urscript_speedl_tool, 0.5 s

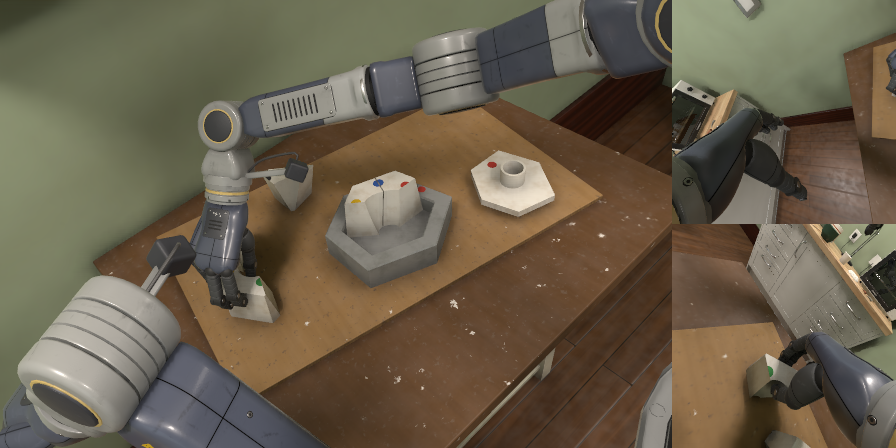R -234 685 542, 0 100 0, -34 0 -94, 29, tips 15 24 124, 23 67 125, 7 68 125, -10 40 59, -21 40 54. L -275 490 237, 0 100 0, 94 0 -33, 96, tips 15 12 123, 21 -106 124, 4 -106 125, -13 -107 122, -28 -104 102. Base. Camera 755, -10 72 69, 99 14 0

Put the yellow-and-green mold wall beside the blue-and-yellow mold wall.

speedl(in_tool([0.030, -0.035, -0.141, 0.00, 0.00, 0.16]), a=5) # right
rq_move(217) # right
set_thumb([0.000, 0.000, 0.000]) # right
set_index([0.000, 0.000, 0.000]) # right
set_middle([0.000, 0.000, 0.000]) # right
set_ring([0.000, 0.001, -0.003]) # right
set_little([-0.001, 0.002, -0.004]) # right
speedl(in_tool([0.000, 0.000, 0.000, 0.00, 0.00, 0.00]), a=5) # left
rq_move(0) # left
set_thumb([0.000, 0.000, 0.000]) # left
set_index([0.000, 0.000, 0.000]) # left
set_middle([0.000, 0.000, 0.000]) # left
set_ring([0.000, 0.000, 0.000]) # left
set_little([0.000, 0.000, 0.000]) # left
set_base([0.000, 0.000, 0.000])
